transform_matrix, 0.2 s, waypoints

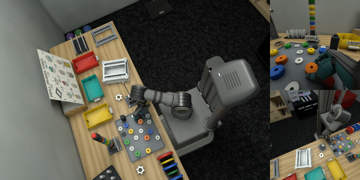R 336 -87 761, 5 71 -70, 100 -7 0, 21, tips 13 14 105, 13 59 106, 6 37 55. Base. Camera 290 330 2268, -1 -40 -92, -91 38 -16
matrix: 0.051 0.998 0.045 0.336 0.702 -0.068 0.709 -0.087 0.710 -0.004 -0.704 0.761; gripper: 0.021; thumb: 0.013 0.014 0.105; index: 0.013 0.059 0.106; middle: 0.006 0.037 0.055
base: 0.000 0.000 0.000

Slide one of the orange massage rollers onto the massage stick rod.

matrix: 0.051 0.998 0.045 0.333 0.702 -0.068 0.709 -0.091 0.710 -0.004 -0.704 0.809; gripper: 0.007; thumb: 0.014 0.028 0.103; index: 0.014 0.046 0.103; middle: 0.006 0.038 0.052
base: 0.001 0.000 0.000
